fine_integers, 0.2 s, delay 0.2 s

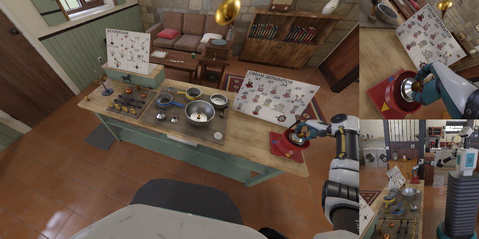R 527 -592 152, 5 -6 -100, 99 17 4, 35, tips 15 20 124, 24 69 125, 6 71 125, -10 43 56, -22 41 52. Base. Camera 73 6 733, 61 11 -79, 17 -99 -1
52702,-59247,15189,19788,23380,-236,3488,1455,2031,12445,2443,6907,12528,635,7131,12544,-1038,4256,5633,-2178,4140,5159,0,0,0

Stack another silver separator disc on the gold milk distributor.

53493,-56004,21693,19664,23446,-226,4463,1451,1678,12441,2342,7576,12526,632,7673,12547,-1006,4032,6082,-2091,3946,5813,-7,10,-3
